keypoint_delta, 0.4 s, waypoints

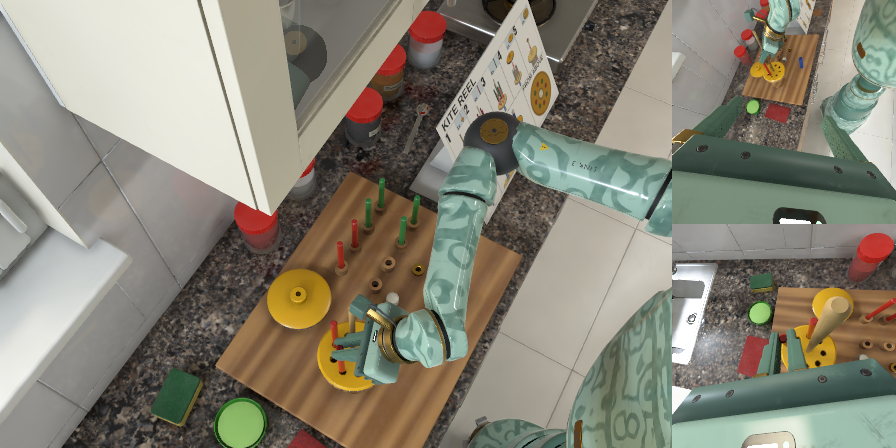R -26 1041 326, -64 75 15, 23 1 97, 10. L 33 814 -39, 4 67 74, 83 39 -39, 110. Camera 1325, -3 88 47, 100 3 0

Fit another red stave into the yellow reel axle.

R500512500502500510498500490 L500500502500501497500501499
